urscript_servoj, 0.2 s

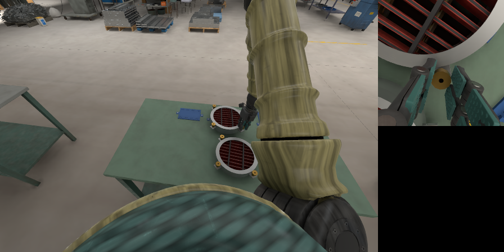R joints 126 18 -35 111 53 -23 110, 527 -609 75, 0 1 -100, -27 -96 -1, 25. Torso joints 783. Base. Camera 121 -33 778, 60 -27 -76, -41 -91 0
servoj([2.1942, 0.3220, -0.6069, 1.9440, 0.9215, -0.4069, 1.9222])
rq_move(197)
set_torso([0.783])
set_base([0.000, 0.000, 0.0000])

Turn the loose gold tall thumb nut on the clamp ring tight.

servoj([2.1309, 0.2356, -0.6636, 1.9410, 1.0824, -0.4992, 2.2899])
rq_move(206)
set_base([0.000, 0.000, -0.0001])
